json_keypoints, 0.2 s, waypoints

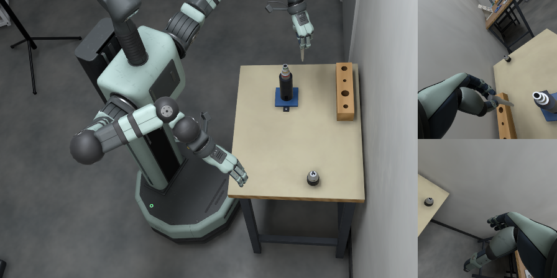R 497 -200 396, 0 0 -100, 100 0 0, 81, tips 13 -10 103, 18 89 104, 3 90 105, -11 90 102. L 449 377 303, 4 0 -100, -78 63 -4, 8, tips 13 -29 104, 20 -49 105, 6 -49 104, -8 -36 47. Base. Camera 941 -670 1611, -38 37 -84, 85 50 -16
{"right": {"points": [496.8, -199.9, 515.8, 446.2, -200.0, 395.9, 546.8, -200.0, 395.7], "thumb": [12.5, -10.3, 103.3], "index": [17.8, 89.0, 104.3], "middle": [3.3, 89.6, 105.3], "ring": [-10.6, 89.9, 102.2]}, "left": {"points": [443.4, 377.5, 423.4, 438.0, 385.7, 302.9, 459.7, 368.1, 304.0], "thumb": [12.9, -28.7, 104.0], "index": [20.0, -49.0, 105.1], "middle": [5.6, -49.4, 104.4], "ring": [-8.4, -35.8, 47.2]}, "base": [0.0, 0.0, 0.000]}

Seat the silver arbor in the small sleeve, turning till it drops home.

{"right": {"points": [496.6, -199.9, 515.9, 446.2, -200.0, 396.0, 546.8, -200.0, 395.9]}, "left": {"points": [411.5, 357.2, 423.5, 409.8, 363.1, 303.2, 423.6, 348.7, 304.0], "thumb": [13.8, -37.1, 101.3], "index": [19.0, -44.3, 103.4], "middle": [5.4, -45.6, 102.7]}}
